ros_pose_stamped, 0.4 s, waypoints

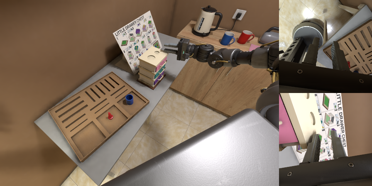R 649 -452 220, 79 59 -14, 11 9 99, 23. L 399 384 348, 0 0 -100, 87 -50 0, 26. Base. Camera 118 -32 642, 55 -26 -79, -42 -91 0
right_pose: {position: {x: 0.6488, y: -0.4519, z: 0.2204}, orientation: {x: 0.339, y: 0.676, z: 0.584, w: 0.295}}
right_gripper: {position: 0.0230}
left_pose: {position: {x: 0.3986, y: 0.3840, z: 0.3479}, orientation: {x: 0.866, y: 0.500, z: 0.000, w: 0.002}}
left_gripper: {position: 0.0258}
base: {forward: 0.0000, left: 0.0000, turn_left: 0.000}

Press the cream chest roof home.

right_pose: {position: {x: 0.6477, y: -0.4738, z: 0.1948}, orientation: {x: 0.319, y: 0.634, z: 0.629, w: 0.317}}
left_pose: {position: {x: 0.3986, y: 0.3841, z: 0.3476}, orientation: {x: 0.866, y: 0.500, z: 0.000, w: 0.001}}
base: {forward: 0.0000, left: 0.0000, turn_left: 0.001}
